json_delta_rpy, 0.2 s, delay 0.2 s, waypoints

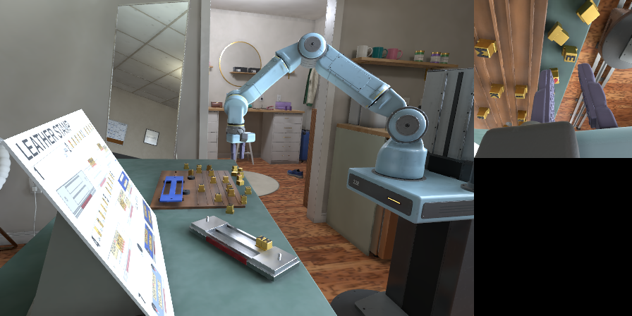R 583 -236 81, -1 0 -100, -95 -30 1, 25. Base. Camera 843 825 312, -24 -95 -21, -97 24 4

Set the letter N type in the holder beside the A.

{"arm": {"position": {"x": -10.7, "y": -74.0, "z": -20.9}, "rotation": {"roll": -0.2, "pitch": 0.0, "yaw": 0.9}}, "base": {"forward": 0.0, "left": 0.3, "turn_left": 0.0}}
